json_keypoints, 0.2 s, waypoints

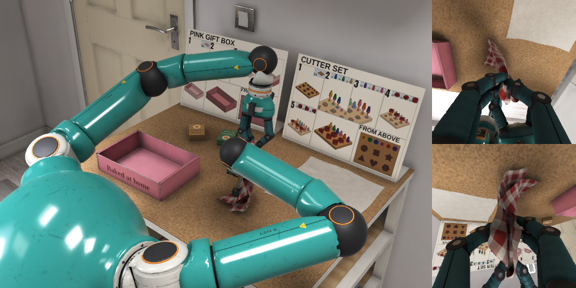R 526 0 145, 60 38 -70, -53 84 0, 26, tips 0 -22 145, 12 21 147, -12 21 146. L 564 32 203, -8 -2 -100, 30 -95 0, 0, tips 0 9 145, 12 -3 146, -12 -4 147. Base. Camera -226 -759 897, 54 65 -53, 77 -64 0
{"right": {"points": [454.4, -45.7, 229.5, 538.7, -19.2, 145.1, 513.9, 19.9, 145.3], "thumb": [0.0, -22.3, 145.3], "index": [11.5, 21.2, 146.7], "middle": [-11.5, 20.9, 146.4]}, "left": {"points": [573.6, 34.2, 322.7, 567.4, 22.3, 203.1, 561.5, 41.4, 203.2], "thumb": [0.0, 8.5, 145.2], "index": [11.5, -3.4, 146.0], "middle": [-11.5, -4.1, 146.6]}, "base": [0.0, 0.0, 0.000]}

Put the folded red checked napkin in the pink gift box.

{"right": {"points": [454.4, -45.6, 229.5, 536.5, -15.8, 145.1, 516.1, 16.5, 145.3], "thumb": [0.0, -17.4, 145.3], "index": [11.5, 16.2, 146.7], "middle": [-11.5, 17.0, 146.4]}, "left": {"thumb": [0.0, -6.1, 138.3], "index": [11.5, 6.9, 141.1], "middle": [-11.5, 7.8, 140.7]}, "base": [-0.1, 0.0, -0.001]}
